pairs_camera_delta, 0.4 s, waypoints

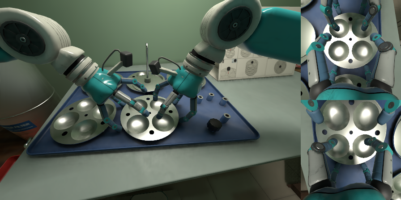R 54 24 303, -34 72 61, 59 -34 73, 84, tips 0 -49 123, 49 0 123, 0 49 123, -49 0 123. L -53 22 287, 59 56 58, 63 13 -77, 114, tips 0 64 123, 64 0 123, 0 -64 123, -64 0 124. Base. Head -6 42. Camera 257, 0 -74 -67

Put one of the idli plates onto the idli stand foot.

R: position x=-2 y=+7 z=+6 grip=+1 thumb thumb_x=+0 thumb_y=+0 thumb_z=+0 index index_x=+1 index_y=+0 index_z=+0 middle middle_x=+0 middle_y=+1 middle_z=+0 ring ring_x=-1 ring_y=+0 ring_z=+0 | L: position x=+2 y=+6 z=+6 rotation rx=+0.1 ry=+0.0 rz=+0.0 grip=+1 thumb thumb_x=+0 thumb_y=+0 thumb_z=+0 index index_x=+0 index_y=+0 index_z=+0 middle middle_x=+0 middle_y=+0 middle_z=+0 ring ring_x=+0 ring_y=+0 ring_z=+0 | base forward=+0 left=+0 turn_left=+0.0
